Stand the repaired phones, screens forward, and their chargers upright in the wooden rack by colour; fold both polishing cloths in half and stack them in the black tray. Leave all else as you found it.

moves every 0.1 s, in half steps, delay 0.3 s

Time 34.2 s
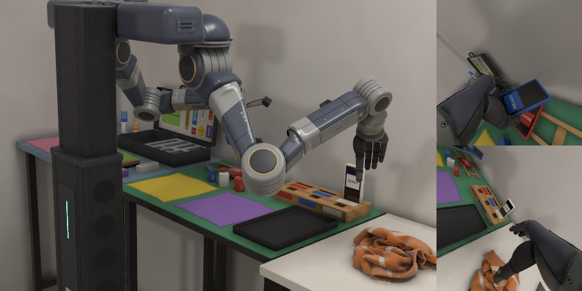C516 R592616600500600500529500596096t515488623i521606624m504606625r487607622l472604602e526601545 L520632741508596525510524404058t515489625i524416625m506416625r490457556l478458551e444601724

L530488468517528511500t503464492e528478502
L529498467520526511500i498518498e528480499
L529502467520526511500e528486494
L529504467520526511500e527488492
L527502465521526509500e528488491
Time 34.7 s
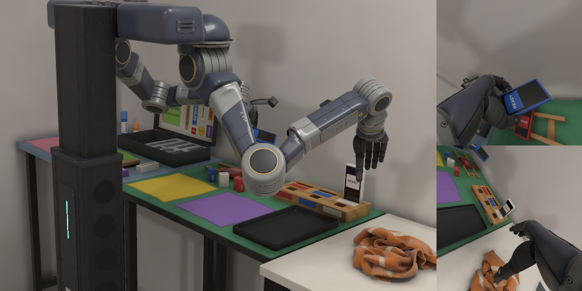C516 R592616600500600500529500596096t515488623i521606624m504606625r487607622l472604602e526601545 L531624731506593537476537410058t515489624i524416626m507416625r490457556l478458551e453594726

L527502465521526509500e528486491
L529504467520526511500
L529504467520526511500
L529502467523526511500
L527502465523526511500
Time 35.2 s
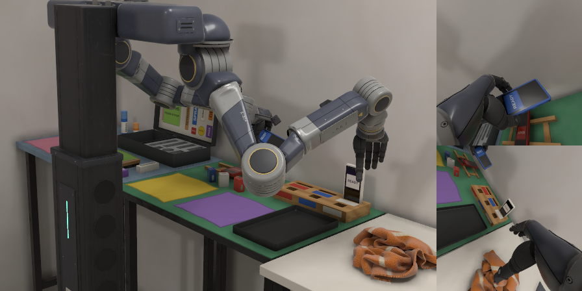C516 R592616600500600500529500596096t515488623i521606624m504606625r487607622l472604602e526601545 L539625722507584553451550428058t515489624i524416626m507416625r490457556l478458551e461590723

L526504467520526511500
L526504467520526511500e525482491
L527504468520526511500
L527502468520526511500
L526502467520526511500
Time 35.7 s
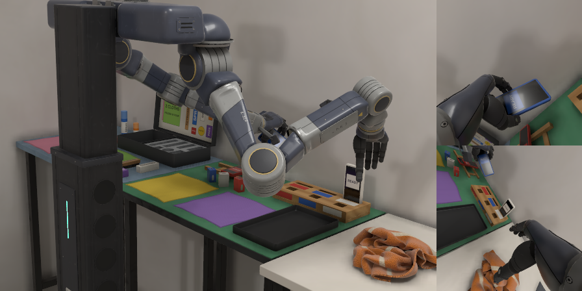C516 R592616600500600500529500596096t515488623i521606624m504606625r487607622l472604602e526601545 L548626714513574566432555452058t515489624i524416626m507416625r490457556l478458551e466588721

L527502468521526509500
L526504467523526511500
L526504467522526512500e522480488
L527504468520526511500
L526502470520526511500
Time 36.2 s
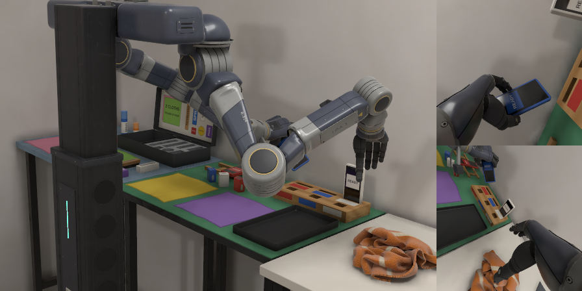C516 R592616600500600500529500596096t515488623i521606624m504606625r487607622l472604602e526601545 L557627705524560577416553485058t515489624i524416626m507416625r490457556l478458551e473583717

L526502470520526511500
L526502470520526511500
L526504470520526511500
L525504468522528512500e520476488
L525502468522528512500
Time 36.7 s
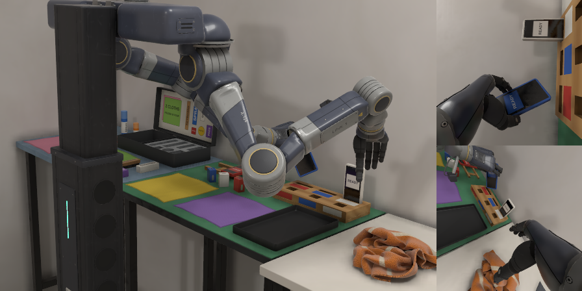C516 R592616600500600500529500596096t515488623i521606624m504606625r487607622l472604602e526601545 L565628697536548580411544514058t515489624i524416626m507416625r490457556l478458551e477580715

L528502471521526509500
L526502470520526511500
L525502471522526512500
L525502471520526511500
L526504472520526511500
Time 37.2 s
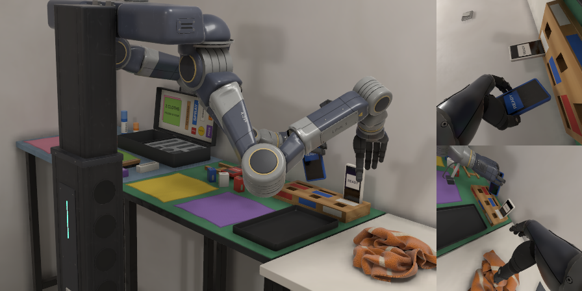C516 R592616600500600500529500596096t515488623i521606624m504606625r487607622l472604602e526601545 L574629688552536577415528544058t515489624i524416626m507416625r490457556l478458551e482574711

L525510480519524509500e517482483
L524516487519522507500e514490480
L518516492514516505500e505506489
L508514497509510503500e500514494
L503506500e499510499
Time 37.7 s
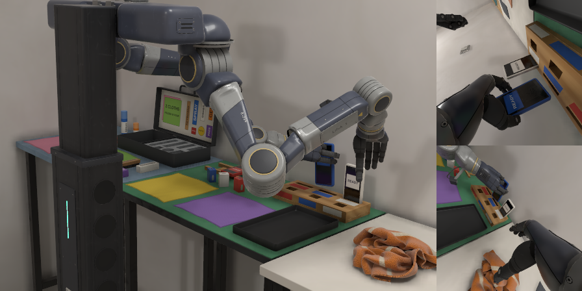C516 R592616600500600500529500596096t515488623i521606624m504606625r487607622l472604602e526601545 L583631681566528570426507567058t515489624i524416626m507416625r490457556l478458551e485570708

Le499504499
L496498499500500500500
hold
L496498502
hold
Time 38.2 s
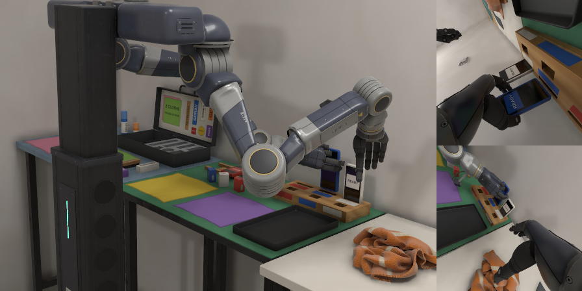C516 R592616600500600500529500596096t515488623i521606624m504606625r487607622l472604602e526601545 L586634679571524566432500574058t515489624i524416626m507416625r490457556l478458551e486571706

hold
hold
L497498500499500501500i499519498m498518497
L497502500500500503500
L496504502500498503500
L494506500500498503500
